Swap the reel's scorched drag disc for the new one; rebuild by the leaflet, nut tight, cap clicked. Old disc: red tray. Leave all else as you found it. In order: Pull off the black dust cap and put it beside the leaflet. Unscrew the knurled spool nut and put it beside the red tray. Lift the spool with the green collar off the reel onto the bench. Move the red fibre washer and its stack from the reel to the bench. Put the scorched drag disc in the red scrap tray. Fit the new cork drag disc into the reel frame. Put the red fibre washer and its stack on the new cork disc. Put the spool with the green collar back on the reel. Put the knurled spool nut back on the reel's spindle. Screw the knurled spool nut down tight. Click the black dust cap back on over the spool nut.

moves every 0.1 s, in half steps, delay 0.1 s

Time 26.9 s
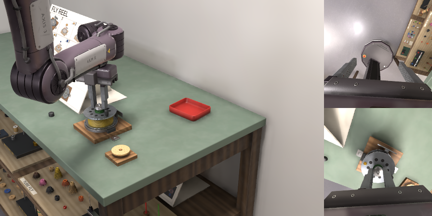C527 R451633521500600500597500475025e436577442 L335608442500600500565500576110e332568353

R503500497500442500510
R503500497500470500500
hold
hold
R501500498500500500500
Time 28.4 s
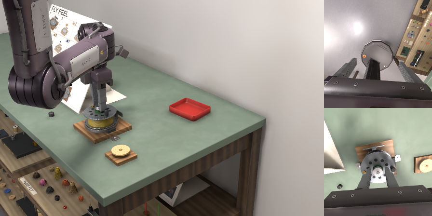C527 R452634521500600500535500406035e437577435 L335608442500600500565500576110e332569353

R499498498500604500500
R499498498501604498500
R501498498501604498500
R501498498500604500500
R501500498500604500500
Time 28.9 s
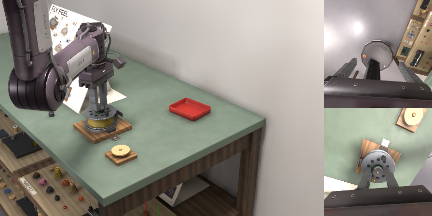C527 R452634521500600500439500421035e438577432 L335608442500600500565500576110e332569353

R501500498500604500500
R501498498501604498500
R499498498501604498500
R499498498500606500500
R501498498500606500500
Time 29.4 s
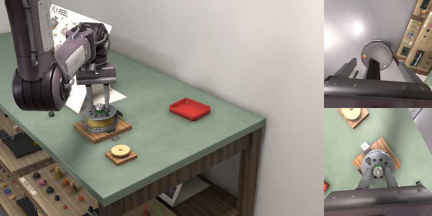C527 R452634521500600500400500500035e439577431 L335608442500600500565500576110e332569353

R500498500500604500500
R499500498500604500500e511500518
R499500498500604500500
R501498498500604500500
R501498498500604500500
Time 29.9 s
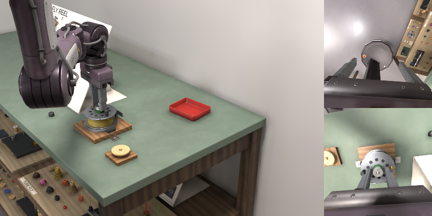C527 R451634521500600500457500590035e442577436 L335608442500600500565500576110e332569353

R501498498500604500500
R501498498498604499500
R500498500498604499500
R501500498500604500500e504500514
R499500498500604500500e498500499
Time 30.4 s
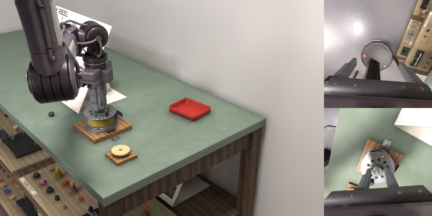C527 R452634521500600500546500589035e444577441 L335608442500600500565500576110e332569353

R499498498500606500500e500500500
R501498498500602500500e500498500
R501498498500582500500
R499498498500558500500e501498502
R499498498500532500500
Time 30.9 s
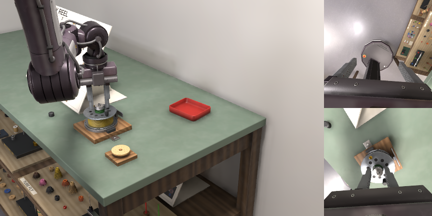C527 R452634521500600500598500520035e443577441 L335608442500600500565500576110e332569353

hold
R501498498
R501498498500498500475
hold
hold
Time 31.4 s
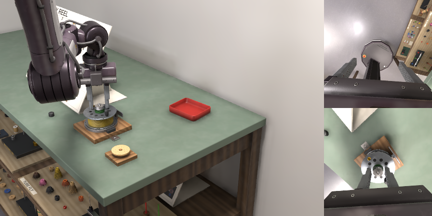C527 R452634521500600500599500512035e444577441 L335608442500600500565500576110e332569353

hold
hold
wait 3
R501500498500460500500
R501500498500418500500
R501500498500402500500
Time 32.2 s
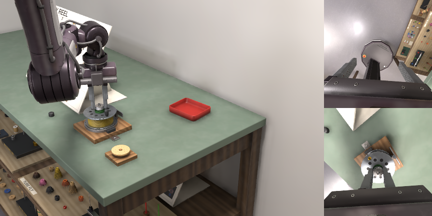C527 R452634521500600500597500524025e444577440 L335608442500600500565500576110e332569353

R501500498500398500500
R501500498502396501500
R501498498502394501500
R501500498500394500500
R501500498500396500500
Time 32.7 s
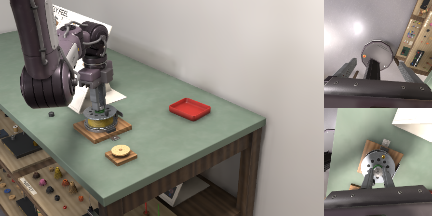C527 R451634521500600500532500595023e442577435 L335608442500600500565500576110e332569353

R502500499502396501500
R502500499500396500500
R502500499500396500500
R502500499500396500500
R502500499500396500500
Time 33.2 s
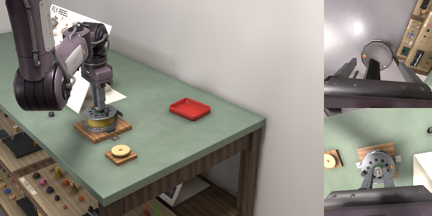C527 R451634521500600500429500570023e440577431 L334608442500600500565500576110e332569353

R502500499500396500500
R502500499500396500500
R502500499499396502500
R501500498500396500500
R501500498500394500500
